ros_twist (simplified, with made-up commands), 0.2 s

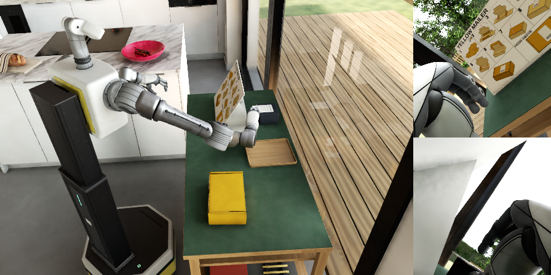R 753 -380 906, 80 35 -48, 44 20 87, 16, tips 15 28 134, 16 73 135, 7 48 80, -11 43 71. L 541 143 988, 42 -1 -91, -73 60 -34, 51, tips 13 -17 134, 25 -85 135, 7 -84 135, -11 -43 71. Base. Camera -562 -1220 1967, 58 53 -61, 65 -76 -5

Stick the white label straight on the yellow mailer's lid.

right_twist: {linear: {x: 0.143, y: 0.058, z: -0.021}, angular: {x: 0.00, y: 0.00, z: 0.00}}
right_gripper: {position: 0.016}
right_thumb: {thumb_x: 0.000, thumb_y: 0.000, thumb_z: 0.000}
right_index: {index_x: 0.000, index_y: 0.000, index_z: 0.000}
right_middle: {middle_x: 0.000, middle_y: 0.000, middle_z: 0.000}
right_ring: {ring_x: 0.000, ring_y: 0.000, ring_z: 0.000}
left_twist: {linear: {x: 0.003, y: 0.000, z: -0.002}, angular: {x: 0.00, y: 0.00, z: 0.00}}
left_gripper: {position: 0.051}
left_thumb: {thumb_x: 0.000, thumb_y: 0.000, thumb_z: 0.000}
left_index: {index_x: 0.000, index_y: 0.000, index_z: 0.000}
left_middle: {middle_x: 0.000, middle_y: 0.000, middle_z: 0.000}
left_ring: {ring_x: 0.000, ring_y: 0.000, ring_z: 0.000}
cmd_vel: {linear: {x: 0.000, y: 0.000}, angular: {z: 0.00}}
